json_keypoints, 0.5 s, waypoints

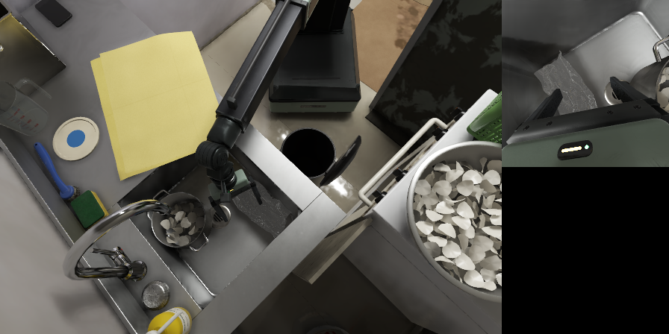R 953 -309 691, 37 22 -90, 47 -88 -2, 110. Camera 1112 -203 1643, -30 -8 -95, -3 100 -8
{"arm": {"points": [908.1, -335.8, 799.3, 922.6, -251.7, 692.9, 983.4, -366.5, 689.8]}}

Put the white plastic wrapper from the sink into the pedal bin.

{"arm": {"points": [905.1, -337.5, 796.4, 915.6, -259.5, 684.9, 976.3, -374.4, 686.0]}}
